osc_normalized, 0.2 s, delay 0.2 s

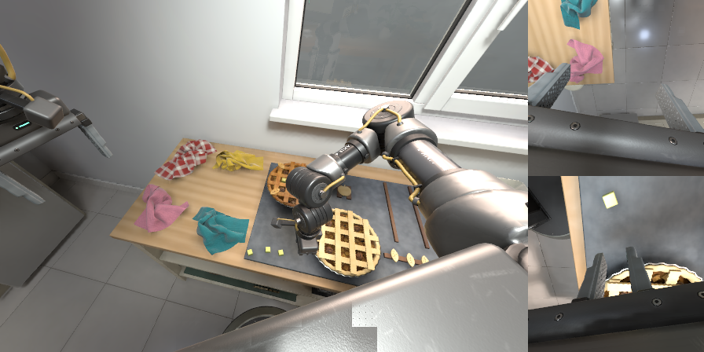R 324 -200 93, 0 0 -100, 98 -22 0, 27. L 439 240 469, 1 0 -100, -70 71 0, 110. Base. Head -16 50. Camera 125 -20 731, 62 -18 -77, -28 -96 0

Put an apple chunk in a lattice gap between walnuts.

[0.024, 0.084, -0.040, 0.009, -0.003, 0.052, 0.52, 0.001, 0.002, 0.001, 0.000, 0.000, 0.000, -1.00, 0.000, 0.000, 0.000, 0.000, 0.000]
